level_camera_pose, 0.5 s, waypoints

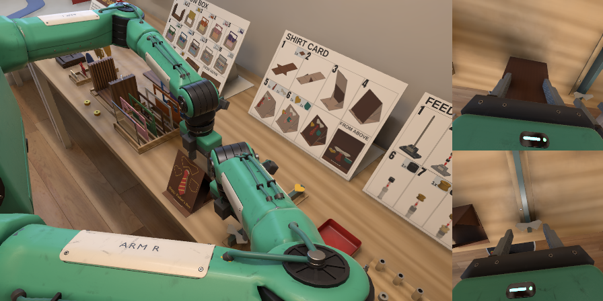R 28 680 479, 5 100 3, 66 -1 -75, 66. L -58 659 654, 0 100 1, 67 1 -74, 70. Base. Camera 751, 1 68 73, 100 -1 0
R507670370505600503566499425066 L485665414500600501567501426070 B500500500

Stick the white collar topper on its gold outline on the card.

R508672369502600502565500424083 L486665414499600500567501426070
